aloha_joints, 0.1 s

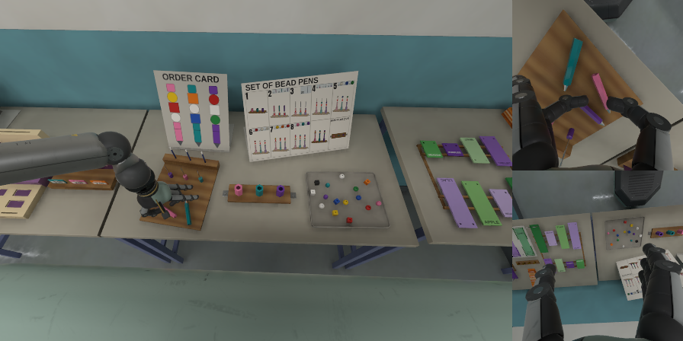R joints 2 141 -2 102 -77 50 16, 392 -501 536, 0 0 -100, 0 100 0, 126, tips 0 -75 145, 23 74 147, 0 74 147, -23 74 147. L joints 69 62 -103 112 -63 -21 82, 392 311 56, 1 -1 -100, -58 81 -1, 24, tips 0 21 129, 23 -99 132, 0 -20 131, -23 -99 132. Torso joints 851. Base. Head 2 59. Camera 122 2 762, 52 2 -86, 4 -100 0
[1.200, 1.075, -1.794, 1.957, -1.097, -0.360, 1.437, 0.19, 0.000, 0.021, 0.129, 0.023, -0.099, 0.132, 0.000, -0.020, 0.131, -0.023, -0.099, 0.132, 0.040, 2.464, -0.032, 1.784, -1.342, 0.872, 0.286, 1.00, 0.000, -0.075, 0.145, 0.023, 0.074, 0.147, 0.000, 0.074, 0.147, -0.023, 0.074, 0.147, 0.851, 0.000, 0.000, 0.000, 0.035, 1.023]

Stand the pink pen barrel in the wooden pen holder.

[1.168, 1.072, -1.765, 1.957, -1.104, -0.376, 1.688, 0.19, 0.000, 0.021, 0.128, 0.023, -0.103, 0.129, 0.000, -0.020, 0.130, -0.023, -0.103, 0.129, 0.040, 2.464, -0.032, 1.784, -1.342, 0.872, 0.286, 1.00, 0.000, -0.075, 0.145, 0.023, 0.074, 0.147, 0.000, 0.074, 0.147, -0.023, 0.074, 0.147, 0.851, 0.000, 0.000, 0.000, 0.034, 1.023]
